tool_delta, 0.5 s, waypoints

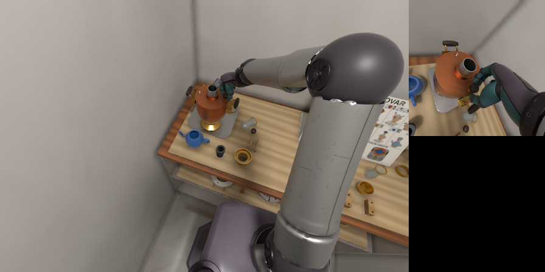R 94 602 565, 1 100 0, -35 1 94, 29, tips 15 24 124, 24 68 125, 7 69 125, -10 40 64, -21 40 57. Base. Camera 858, 0 86 51, 100 0 0

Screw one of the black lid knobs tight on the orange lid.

R502501499500501496499t500503500i500498500m500498500r500500501l500500503 B500500500
